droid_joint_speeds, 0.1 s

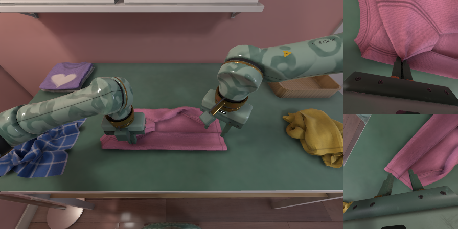R joints 120 36 -113 123 -109 85 -88, 417 -135 87, 1 0 -100, 55 83 1, 42. L joints 71 36 -70 123 116 -130 -53, 408 132 30, 1 0 -100, 1 -100 0, 3. Torso joints 250. Base. Head 0 52. Camera 180 0 457, 62 0 -78, 0 -100 0

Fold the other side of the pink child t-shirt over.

[-0.06, -0.02, -0.12, -0.25, 0.02, -0.13, -0.73, 0.62, 0.00, -0.01, 0.00, 0.00, 0.00, 0.00, 0.01, 0.95, 0.000, 0.000, 0.000, 0.00, 0.00, 0.00]
